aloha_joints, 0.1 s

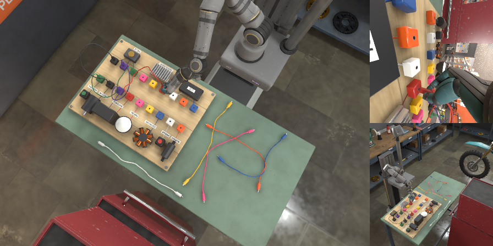R joints 92 46 74 128 48 -45 -130, 461 -245 50, 7 -69 -72, 100 10 0, 1, tips 13 31 104, 13 51 105, 5 38 53. Torso joints 531. Base. Camera 787 75 1159, -20 -12 -97, -53 85 0
[1.600, 0.808, 1.289, 2.236, 0.834, -0.793, -2.265, 0.01, 0.013, 0.031, 0.104, 0.013, 0.051, 0.105, 0.005, 0.038, 0.053, 0.531, 0.000, 0.000, 0.000]

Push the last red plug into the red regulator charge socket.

[1.734, 0.831, 1.299, 2.258, 0.703, -0.552, -2.370, 0.00, 0.014, 0.046, 0.099, 0.015, 0.035, 0.100, 0.005, 0.038, 0.053, 0.530, 0.000, 0.000, 0.000]
